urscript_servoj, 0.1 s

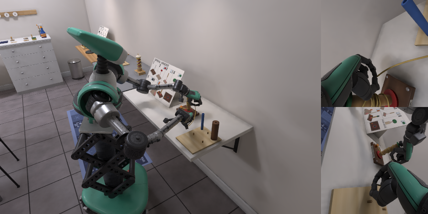R joints 66 52 -70 103 90 -44 -50, 521 -84 56, 30 12 -95, 10 98 15, 0, tips 18 41 107, 19 53 109, 7 45 63, -10 43 56, -22 42 51. L joints 54 22 -48 95 9 -84 29, 618 112 84, 17 31 -94, -98 18 -12, 0, tips 18 -39 107, 21 -51 108, 7 -45 63, -10 -43 56, -22 -42 51. Torso joints 230. Base. Camera 299 -1115 840, 5 85 -52, 100 -8 -4
servoj([1.1497, 0.9116, -1.2192, 1.8022, 1.5747, -0.7600, -0.8737]) # right
rq_move(255) # right
set_thumb([0.018, 0.041, 0.107]) # right
set_index([0.019, 0.053, 0.109]) # right
set_middle([0.007, 0.045, 0.063]) # right
set_ring([-0.010, 0.043, 0.056]) # right
set_little([-0.022, 0.042, 0.051]) # right
servoj([0.9355, 0.3849, -0.8290, 1.6574, 0.1498, -1.4582, 0.4981]) # left
rq_move(255) # left
set_thumb([0.018, -0.039, 0.107]) # left
set_index([0.021, -0.051, 0.108]) # left
set_middle([0.007, -0.045, 0.063]) # left
set_ring([-0.010, -0.043, 0.056]) # left
set_little([-0.022, -0.042, 0.051]) # left
set_torso([0.230])
set_base([0.000, 0.000, 0.0000])

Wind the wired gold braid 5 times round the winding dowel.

set_thumb([0.019, 0.052, 0.099]) # right
set_index([0.021, 0.041, 0.101]) # right
set_little([-0.021, 0.041, 0.052]) # right
servoj([0.9373, 0.3819, -0.8306, 1.6502, 0.1480, -1.4543, 0.4978]) # left
rq_move(254) # left
set_thumb([0.018, -0.047, 0.102]) # left
set_index([0.021, -0.043, 0.102]) # left
set_middle([0.007, -0.044, 0.063]) # left
set_ring([-0.010, -0.044, 0.056]) # left
set_little([-0.021, -0.041, 0.052]) # left
set_base([0.000, 0.000, 0.0001])
